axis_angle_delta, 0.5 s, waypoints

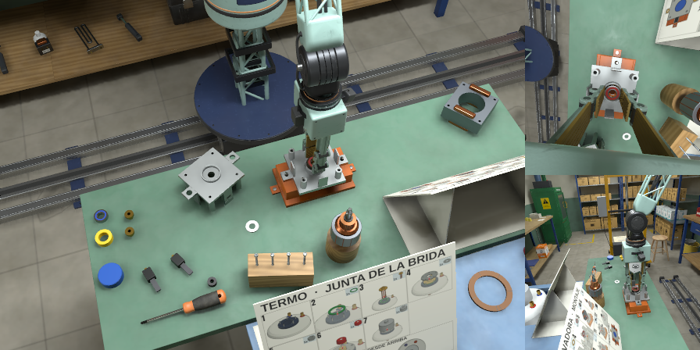R 805 -47 102, 0 0 -100, 100 0 0, 39. Base. Camera 1534 -377 1286, -52 14 -85, 30 95 -3

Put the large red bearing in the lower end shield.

position: 0.0 0.0 -0.4; rotation: -0.24 0.96 -0.15 0.1; gripper: 5.8
base: 0.0 0.0 0.0
